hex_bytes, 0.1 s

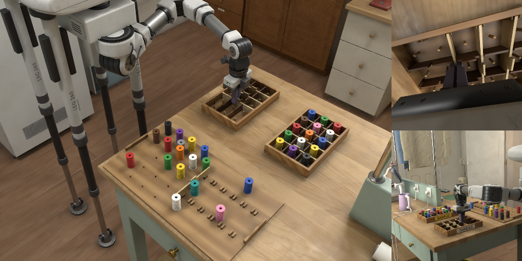R 160 936 1170, 0 100 0, 68 0 73, 3. Base. Camera 1874, 1 69 73, 100 -1 0

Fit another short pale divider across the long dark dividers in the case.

800800800800800800DAD800800800
